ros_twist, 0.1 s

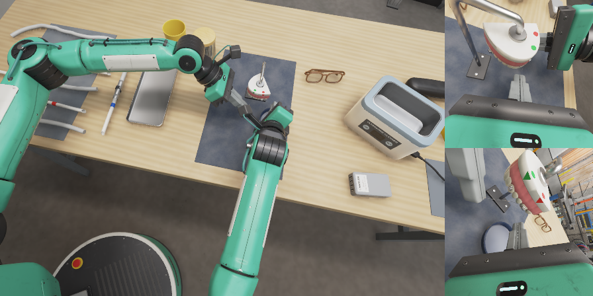R 827 299 868, 58 67 -46, 56 8 82, 0. L 741 341 869, 51 -51 -69, -57 -81 17, 0. Camera 527 34 1461, 17 33 -93, 91 -41 2

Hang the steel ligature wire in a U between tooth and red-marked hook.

right_twist: {linear: {x: -0.015, y: 0.001, z: -0.005}, angular: {x: 0.11, y: 0.17, z: 0.00}}
right_gripper: {position: 0.000}
left_twist: {linear: {x: 0.019, y: -0.008, z: -0.005}, angular: {x: -0.05, y: -0.11, z: 0.00}}
left_gripper: {position: 0.000}
